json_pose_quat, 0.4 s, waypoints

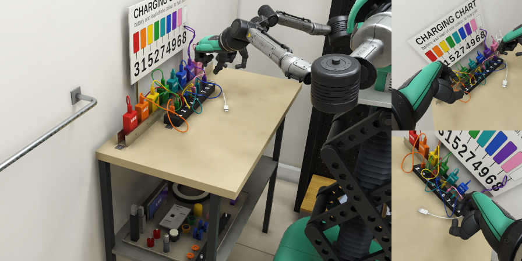R 508 -69 118, 0 8 -100, 95 30 3, 15, tips 17 26 106, 17 68 107, 6 43 74, -10 40 66, -21 39 59. L 485 198 227, 18 -26 -95, -92 29 -26, 15, tips 15 -26 124, 15 -67 125, 6 -44 74, -10 -40 66, -22 -39 60. Base. Camera 28 1398 744, 33 -80 -50, -92 -40 4
{"right": {"position": [0.508, -0.069, 0.118], "rotation": [0.024, -0.592, -0.805, -0.034], "gripper": 0.015, "thumb": [0.017, 0.026, 0.106], "index": [0.017, 0.068, 0.107], "middle": [0.006, 0.043, 0.074], "ring": [-0.010, 0.040, 0.066], "little": [-0.021, 0.039, 0.059]}, "left": {"position": [0.485, 0.198, 0.227], "rotation": [0.001, 0.575, -0.802, 0.161], "gripper": 0.015, "thumb": [0.015, -0.026, 0.124], "index": [0.015, -0.067, 0.125], "middle": [0.006, -0.044, 0.074], "ring": [-0.010, -0.040, 0.066], "little": [-0.022, -0.039, 0.060]}, "base": [0.000, 0.000, 0.000]}

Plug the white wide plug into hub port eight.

{"right": {"position": [0.493, 0.000, 0.052], "rotation": [-0.036, -0.542, -0.839, 0.024], "gripper": 0.014, "middle": [0.006, 0.044, 0.073]}, "left": {"position": [0.486, 0.198, 0.181], "rotation": [0.246, 0.538, -0.795, 0.134], "thumb": [0.015, -0.025, 0.124], "little": [-0.021, -0.039, 0.060]}}
